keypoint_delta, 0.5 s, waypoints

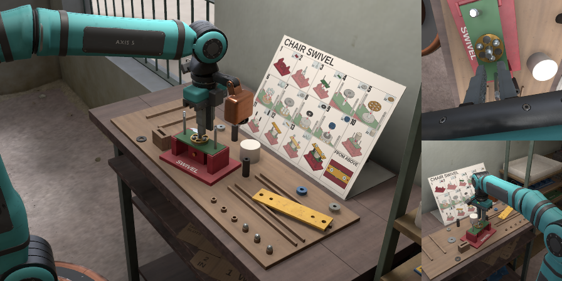R -10 629 1103, 0 100 0, 67 0 74, 18. Camera 757, 0 52 86, 100 0 0

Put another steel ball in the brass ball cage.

R536467409511500489489500513
